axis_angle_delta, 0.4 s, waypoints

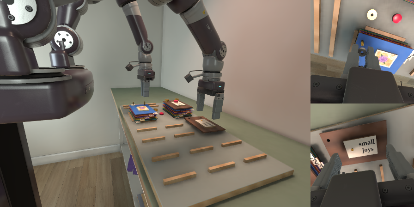R 565 -75 86, 1 0 -100, -5 -100 0, 90. L 384 186 113, 0 1 -100, 12 -99 -1, 17. Base. Camera 185 -514 261, 33 91 -26, 94 -34 3

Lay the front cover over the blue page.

right position: -0.1 0.2 -3.4; rotation: 0.26 0.63 0.74 0.7
left position: 0.0 0.1 -2.7; rotation: -0.36 -0.08 -0.93 0.6; gripper: 1.4
base: 0.0 0.0 0.0
